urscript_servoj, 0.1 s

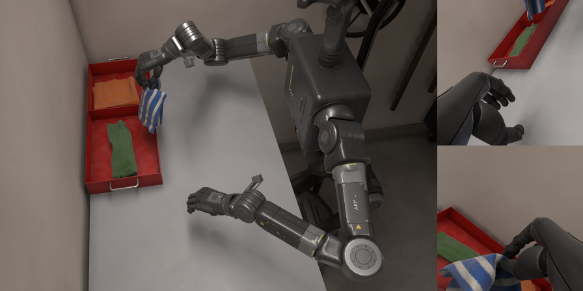R joints 60 26 -31 113 29 -97 34, 546 -145 266, 31 4 -95, 94 12 31, 0, tips 14 37 125, 21 50 126, 9 52 126, -12 47 122, -28 49 109. L joints 19 77 -30 128 66 -37 9, 403 244 93, 21 -15 -97, -76 60 -26, 40, tips 15 -19 124, 21 -74 125, 4 -74 126, -12 -75 122, -28 -77 109. Torso joints 310. Base. Camera 462 894 1234, -9 -61 -79, -99 15 0
servoj([1.0459, 0.4529, -0.5405, 1.9730, 0.5107, -1.7001, 0.5933]) # right
rq_move(255) # right
set_thumb([0.014, 0.037, 0.125]) # right
set_index([0.021, 0.050, 0.126]) # right
set_middle([0.009, 0.052, 0.126]) # right
set_ring([-0.012, 0.047, 0.122]) # right
set_little([-0.028, 0.049, 0.109]) # right
servoj([0.3370, 1.3516, -0.5152, 2.2364, 1.1521, -0.6455, 0.1588]) # left
rq_move(149) # left
set_thumb([0.015, -0.019, 0.124]) # left
set_index([0.021, -0.074, 0.125]) # left
set_middle([0.004, -0.074, 0.126]) # left
set_ring([-0.012, -0.075, 0.122]) # left
set_little([-0.028, -0.077, 0.109]) # left
set_torso([0.310])
set_base([0.000, 0.000, 0.0000])

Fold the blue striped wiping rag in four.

servoj([1.0530, 0.4309, -0.5553, 1.9757, 0.5016, -1.7127, 0.6060]) # right
set_thumb([0.021, 0.082, 0.100]) # right
set_index([0.018, 0.026, 0.114]) # right
set_middle([0.005, 0.039, 0.119]) # right
servoj([0.3376, 1.3503, -0.5152, 2.2374, 1.1502, -0.6471, 0.1604]) # left
rq_move(148) # left
set_middle([0.004, -0.075, 0.125]) # left
set_base([0.000, 0.000, -0.0001])
